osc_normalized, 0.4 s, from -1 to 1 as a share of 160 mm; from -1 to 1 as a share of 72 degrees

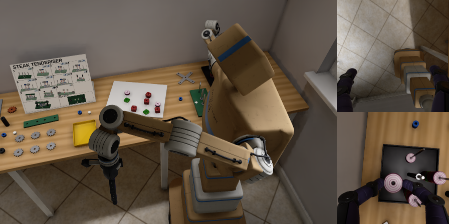R -112 -749 153, -33 -7 -94, -21 98 0, 30, tips 0 -23 146, 0 23 146. L 482 256 438, 0 0 -100, 0 -100 0, 126, tips 0 75 146, 0 -74 147. Base. Camera 347 701 1336, -6 -63 -77, -100 8 1

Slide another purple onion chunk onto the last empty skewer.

[-0.090, -0.008, 0.001, 0.000, 0.001, -0.052, 0.77, 0.000, -0.027, 0.009, 0.000, 0.037, 0.009, 0.000, 0.000, 0.000, 0.000, 0.000, 0.000, -1.00, 0.000, 0.000, 0.000, 0.000, 0.000, 0.000, 0.000, 0.000, 0.000]
